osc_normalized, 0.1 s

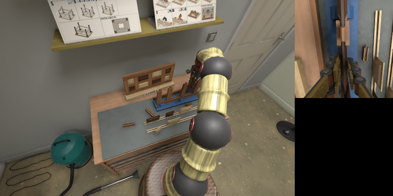R 590 -449 183, -2 0 -100, -100 4 2, 13. Camera 49 158 945, 57 -22 -79, -36 -93 0

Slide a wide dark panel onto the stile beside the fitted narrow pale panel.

[0.000, 0.002, -0.078, 0.000, 0.000, 0.000, 0.89]
